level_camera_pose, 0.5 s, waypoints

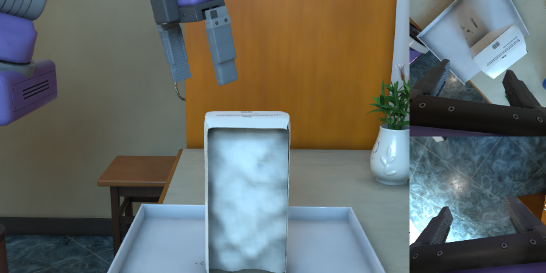R -531 44 733, 0 100 0, 100 0 -6, 94. L -5 94 745, 20 98 6, 60 -7 -80, 94. Camera 385, 0 24 97, 100 1 0
R367511433500600500600500494094 L499524436520598506560493420094

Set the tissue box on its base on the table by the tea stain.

L508528431532595500507498400094
